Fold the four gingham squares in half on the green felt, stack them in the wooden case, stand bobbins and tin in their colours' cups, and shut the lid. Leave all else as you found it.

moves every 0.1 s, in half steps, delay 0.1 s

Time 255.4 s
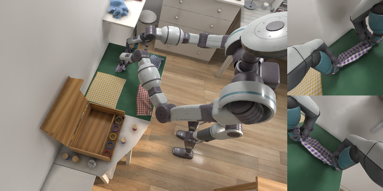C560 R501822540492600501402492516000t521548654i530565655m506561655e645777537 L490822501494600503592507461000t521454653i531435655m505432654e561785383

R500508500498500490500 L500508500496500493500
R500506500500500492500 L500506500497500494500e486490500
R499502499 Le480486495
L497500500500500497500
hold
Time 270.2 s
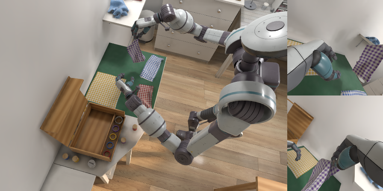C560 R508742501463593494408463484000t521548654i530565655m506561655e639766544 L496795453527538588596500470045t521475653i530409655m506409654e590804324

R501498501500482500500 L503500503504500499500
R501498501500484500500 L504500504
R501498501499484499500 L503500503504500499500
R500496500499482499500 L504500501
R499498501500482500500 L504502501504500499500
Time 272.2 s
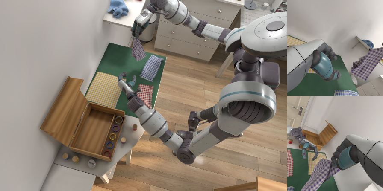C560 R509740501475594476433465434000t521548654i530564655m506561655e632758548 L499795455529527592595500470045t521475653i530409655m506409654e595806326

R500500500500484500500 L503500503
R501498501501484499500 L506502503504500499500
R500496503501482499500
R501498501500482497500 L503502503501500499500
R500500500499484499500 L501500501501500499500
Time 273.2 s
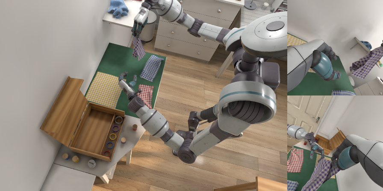C560 R509739501483594471452466419000t520548654i530564655m506562655e623755546 L501795457529522593595500470045t521475653i530409655m506409654e597807327

L500500500
hold
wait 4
L501498501t500496500i500502500m500502500
R500498500 L501498504503502500500t500498500i500501500m500501500
R500496500 L502496510504504499500t500495499i500502500m500501500
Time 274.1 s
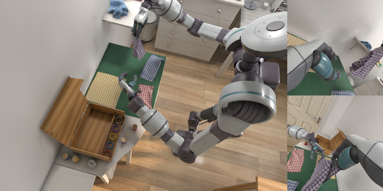C560 R509739501483594471453466419000t520548654i530564655m506562655e623755546 L501794457530521593595499470043t522473654i530410655m506410654e597807328

R500494500 L503496514506504497500t500498500m500501500
R499492501 L505492518506504497500t499500500i500501500m500501500
R500488500 L506492523508506497500t500498500i500502500
R500486500 L506488525510506496500t500499500i500501500m500501500
R500486500 L506490525510508496500
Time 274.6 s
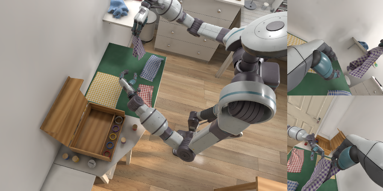C560 R509737501483594471453466419000t520548654i530564655m506562655e622754547 L502792461534515593594499466039t521471653i530412655m506411654e595807332

R500488500 L506490525510508496500t500496500i500502500m500502500
R500488500 L505490527510508496500t500501500i500501500m500501500
R500488500 L505490527510506496500t500499500
R500486500 L505488527510506496500t500502500i500501500m500501500
R500488500 L506490528511508494500e492500523
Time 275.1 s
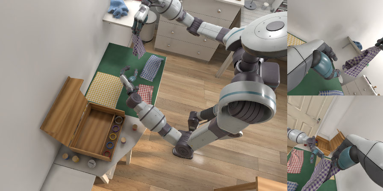C560 R509734501483594471453466419000t520548654i530564655m506562655e621752547 L504789468540506591592499460036t521469653i530413654m506412654e594807339

R500488500 L506488528511508494500e485496516
R500488500 L506490525508508494500m500501500e482494510
R500486500 L506490525510506496500e483494512
R500486500 L506492525510506496500e485496516
R501488501 L506490528510508496500e485496519
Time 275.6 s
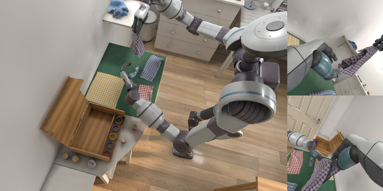C560 R509730501483594471453466419000t520548654i530564655m506562655e619751547 L505786475546495589589499454035t521470653i530414654m506414654e590806343

R500488500 L506488528510508496500e483496520
R500488500 L506490528510506496500e486496520
R500488500 L506490528510506496500
R500486500 L505488527510508496500
R500486500 L506490525508508494500
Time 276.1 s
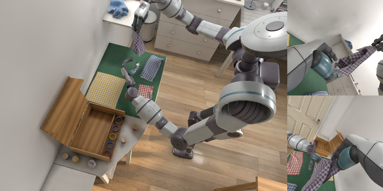C560 R509727501483594471453466419000t520548654i530564655m506562655e618750548 L507783482551486585585500448035t521470653i530414654m506414654e587806349

R500488500 L506492525508506494500
R500490500 L505492521507504496500
R500492500 L503494517506504497500
L503494511504504499500
R500498500 L502496507
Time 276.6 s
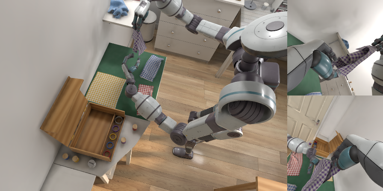C560 R509725501483594471453466419000t520548654i530564655m506562655e617748548 L508781487555478581583500444035t521470653i530414654m506414654e587805356

hold
R500498500
L501500501
hold
L500500500501500499500
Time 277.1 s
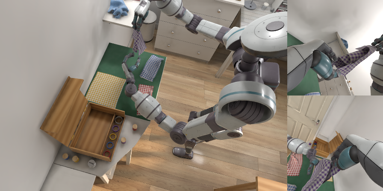C560 R509724501483594471453466419000t520548654i530564655m506562655e617748548 L509780488555478580582500443035t521470653i530414654m506414654e587805357

hold
L500500500t500497500i500503500m500503500
Lt500495500i500505500m500505500e491496489
L504500501e485494480
L506500500t500496500i500504500m500504500e487494479
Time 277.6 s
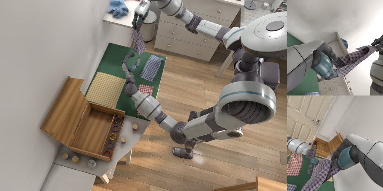C560 R509724501483594471453466419000t520548654i530564655m506562655e617748548 L509780488555477580582500443029t522467653i530418655m506417654e586805355

L508500500i500501500m500501500e493498485
L509496503t500495498i500503499m500502499
L513496507t500499500i500501500m500501500
L513496510t500498500i500502500
L514496511t500496500i500503500m500501500
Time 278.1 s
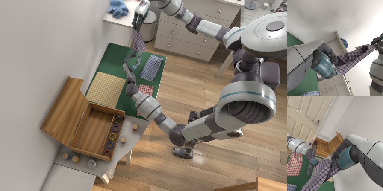C560 R509724501483594471453466419000t520548654i530564655m506562655e617748548 L511780488555477580582500443021t522462653i530421654m506420654e585805353

L513494512t500501500i501500500
L514494517i500499500
L515492522m500500501
L515492522
L512494520
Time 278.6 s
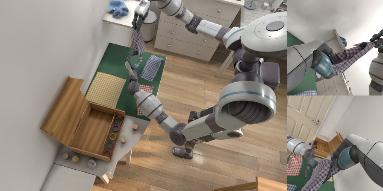C560 R509724501483594471453466419000t520548654i530564655m506562655e617748548 L515778493555477580582500443022t521463653i530421654m506421654e586805355

L509496514
L506496511
L504498507
hold
hold
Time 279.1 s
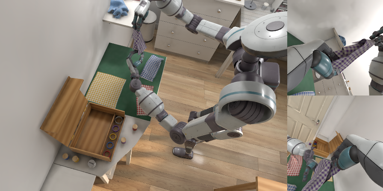C560 R509724501483594471453466419000t520548654i530564655m506562655e617748548 L516777496555477580582500443022t521463653i530421654m506421655e587805357

hold
hold
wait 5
Lt500498500i500502500m500504499
Lt500496500i500504500m500506499
hold
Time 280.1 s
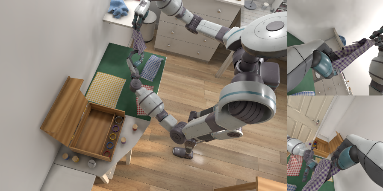C560 R509724501483594471453466419000t520548654i530564655m506562655e617748548 L517777496555477580582500443018t522462653i530423654m506424654e587805357

Lt500497500i500504500m500505500
Lt500497500i500504500m500504500
Li500504500m500504500
Lt500497500i500504500m500504500
Lt500497500i500504500m500504500
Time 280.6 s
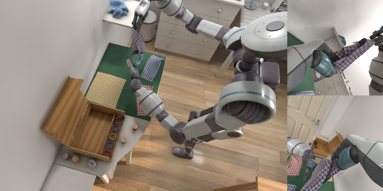C560 R509724501483594471453466419000t520548654i530564655m506562655e617748548 L517777496555477580582500443007t522457653i530429654m506431654e587805357

Lt500497500i500504500m500504500
Lt499497500i500505500m500505500
Lt499497500i500505500m500503500
Lt500496500m500501500
Li500505500m500503500
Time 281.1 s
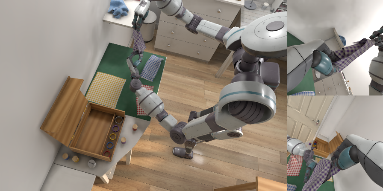C560 R509724501483594471453466419000t520548654i530564655m506562655e617748548 L517777496555477580582500443000t521454653i530435655m506436654e587805357

Lt500496500i500505499m500504500
Lt500495500
Lt500497500i500503499m500501500
Lt501494498i500506498m500502499
Lt501490497i500509497m500504498
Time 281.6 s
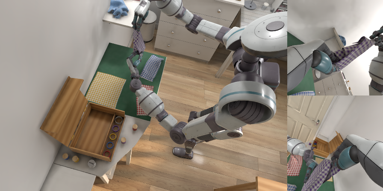C560 R509724501483594471453466419000t520548654i530564655m506562655e617748548 L517777496555477580582500443000t521453654i530436655m506438655e587805357

Lt501488496i499510497
hold
Li499508497
hold
hold
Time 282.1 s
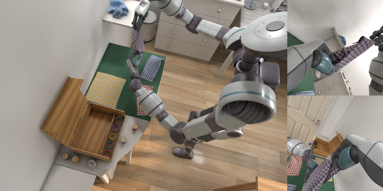C560 R509724501483594471453466419000t520548654i530564655m506562655e617748548 L517777496555477580582500443000t520454654i530438654m505439654e587805357

hold
hold
hold
hold
hold
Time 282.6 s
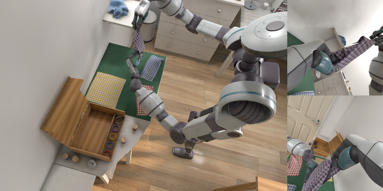C560 R509724501483594471453466419000t520548654i530564655m506562655e617748548 L517777496555477580582500443000t520454654i530439654m505439654e587805357

hold
hold
L500500497499500501500
R501500501499502499500 L497498494497500503500
R501500501499504499500 L496498490496498504500
R503502503500506500500 L495498485493498504500
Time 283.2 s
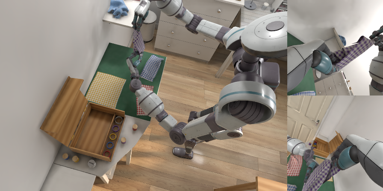C560 R510724501483594470452466419000t520548654i530564655m506562655e618748548 L516777495555479581583501444000t520454654i530439654m505439654e585805355

R503502503500508500500 L495498479492498506500
R504502504499510499500 L491492475492498506500
R503504506497510500500 L492492473490496507500
R503506506497512500500 L491492472489496509500
R503506506499512499500 L492492473489496509500
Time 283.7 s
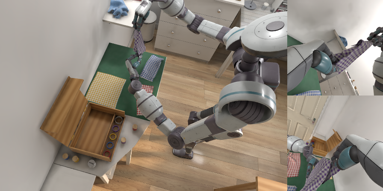C560 R510725503481594471445465424000t520548654i530564655m506562655e622750549 L514776489554489584584501446000t520454654i530438654m505439654e581803345

R504506504499512499500 L491490475490498510500
R504506504500512500500 L491490475489498509500
R504510504500512500500 L491490475489498509500e469478454
R504508504499512499500 L492490476489496509500
R503510503499512499500 L492488476489496509500
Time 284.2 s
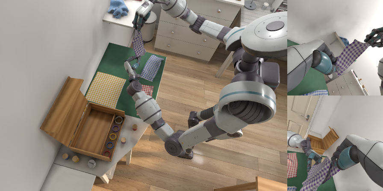C560 R511727504479594472437465431000t521548654i530564655m506562655e627751550 L512774483552502585585502448000t520454654i530438654m505439654e574798334

R501510504499512499500 L492488476489496509500
R501510504500510500500 L492488476489498509500
R504510504500510500500 L493488479489498509500
R504510504499512499500 L491486480489498509500
R503512503499512499500 L494488480489496509500
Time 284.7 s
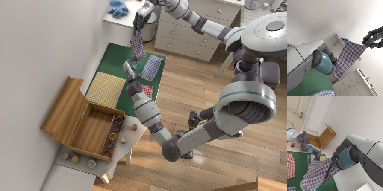C560 R512730505477594474430465438000t521548654i530564655m506562655e632752551 L510772477549514586587504450000t520454654i530438655m505439654e569793325

R503512503499512499500 L495488482489496509500
R503510503499512499500 L495486482487496510500
R503512503497512497500 L494484483486496512500e477476475
R503514503496510499500 L493484482486496512500e478476476
R501516504496510499500 L493482482486496512500e483480481
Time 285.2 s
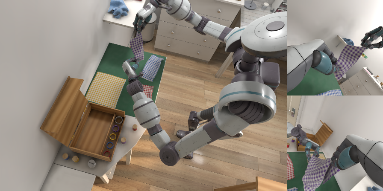C560 R512733506476594474423465446000t521548654i530565655m506561655e636754552 L508769472544528586588506453000t520454654i530438655m505439654e564787318

R501518504494510497500 L495480482485496513500e487484485
R503518503496510496500 L495478482485494513500e486486486
R503520503496510496500 L494480483485494513500
R503522503496510496500 L494480483486496512500
R503522503494510497500 L494474483486496512500
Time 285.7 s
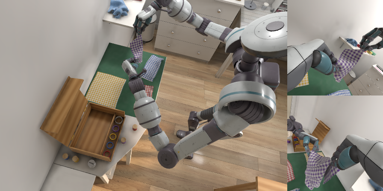C560 R513738507476593472418466455000t521548654i530565655m506561655e640756552 L506764467536543583589510456000t520454654i530438654m505439654e561784315

R503522503494510497500 L494476483485494513500
R503524503494510497500 L497476486485494513500
R501522504494510497500 L496476487485496513500
R501524504494510497500 L494474489486496512500
R501526501497512497500 L496476490486494512500
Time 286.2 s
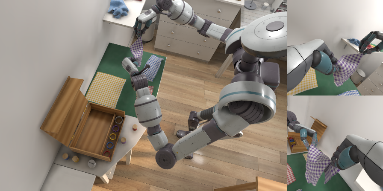C560 R514744507476592470413466464000t521548654i530565655m506561655e645759551 L505758463527557578590514459000t520454654i530438654m505439654e556780314

R501526501497512497500 L497478492485494513500
R503524500494510497500 L498476493485496513500
R503524503494510497500 L499476496485496513500
R501528501496510496500 L500478497485494513500
R500524500494510497500 L500478500485494513500
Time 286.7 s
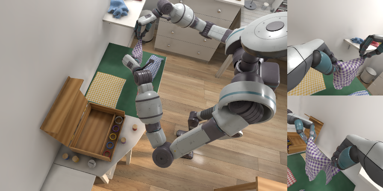C560 R514750508476592468409467474000t521548654i530565655m506561655e649762550 L504753462516569570590519461000t520454654i530439654m505439654e551776316

R501524499491510497500 L501478501486494512500
R501524499491510497500 L500478503486492512500
R501526496490508499500 L503480503486492512500
R498526493492508500500 L501480504486492512500
R498526493492508500500 L501480504485492510500
